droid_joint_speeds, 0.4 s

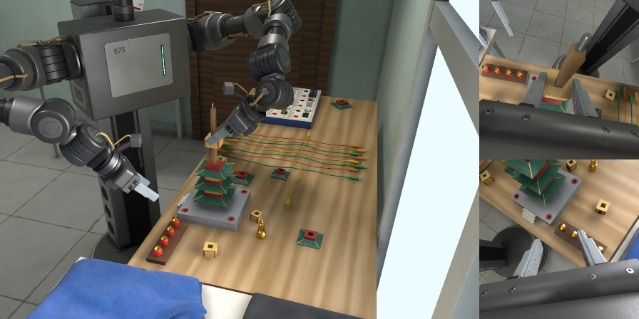R joints 104 52 -112 116 -38 15 -103, 498 -186 157, 9 62 -78, 99 -14 0, 57. L joints 111 9 -121 74 -43 73 -147, 499 19 242, -60 -44 -67, -59 81 0, 40. Torso joints 657. Base. Camera 1326 -550 762, -68 53 -51, 62 79 1

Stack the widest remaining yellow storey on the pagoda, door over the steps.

[0.00, 0.00, 0.00, 0.00, 0.00, 0.00, 0.00, 0.48, -0.19, -0.02, -0.08, -0.02, 0.10, -0.15, -0.05, 0.99, 0.000, 0.000, 0.000, 0.000]
